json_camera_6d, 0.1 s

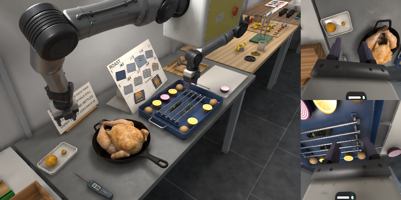R 233 -93 1418, 0 80 59, 65 -45 61, 64. L -343 75 985, -18 61 77, 82 -34 47, 50. Base. Camera 875, 0 -80 -60
{"right": {"position": [0.233, -0.093, 1.418], "rotation": [-0.757, -0.388, 0.525, 0.653, -0.449, 0.609], "gripper": 0.064}, "left": {"position": [-0.343, 0.075, 0.985], "rotation": [-0.549, -0.711, 0.440, 0.816, -0.342, 0.466], "gripper": 0.050}, "base": [0.000, 0.000, 0.000]}

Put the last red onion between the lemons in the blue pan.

{"right": {"position": [0.288, -0.105, 1.422], "rotation": [-0.758, -0.388, 0.525, 0.653, -0.451, 0.608], "gripper": 0.064}, "left": {"position": [-0.343, 0.075, 0.985], "rotation": [-0.549, -0.710, 0.441, 0.816, -0.341, 0.467], "gripper": 0.050}, "base": [0.000, 0.000, 0.000]}
